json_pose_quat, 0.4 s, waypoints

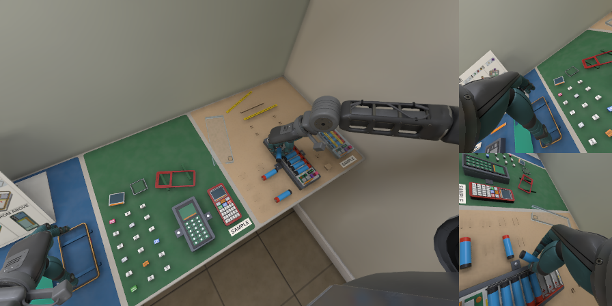R 377 -318 885, -15 -16 -98, 70 68 -22, 4, tips 15 34 125, 16 61 125, 7 45 63, -11 43 56. L 368 312 980, 0 1 -100, -100 0 0, 96, tips 15 12 123, 21 -106 124, 4 -106 125, -13 -107 122. Base. Camera 184 50 1499, 39 -30 -87, -51 -86 7
{"right": {"position": [0.377, -0.318, 0.885], "rotation": [0.039, -0.386, -0.916, 0.102], "gripper": 0.004, "thumb": [0.015, 0.034, 0.125], "index": [0.016, 0.061, 0.125], "middle": [0.007, 0.045, 0.063], "ring": [-0.011, 0.043, 0.056]}, "left": {"position": [0.368, 0.312, 0.980], "rotation": [0.003, -0.707, 0.707, 0.001], "gripper": 0.096, "thumb": [0.015, 0.012, 0.123], "index": [0.021, -0.106, 0.124], "middle": [0.004, -0.106, 0.125], "ring": [-0.013, -0.107, 0.122]}, "base": [0.000, 0.000, 0.000]}

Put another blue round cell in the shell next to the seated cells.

{"right": {"position": [0.402, -0.364, 0.882], "rotation": [0.091, -0.647, -0.749, 0.115], "gripper": 0.000, "thumb": [0.017, 0.052, 0.119], "index": [0.019, 0.044, 0.119]}}
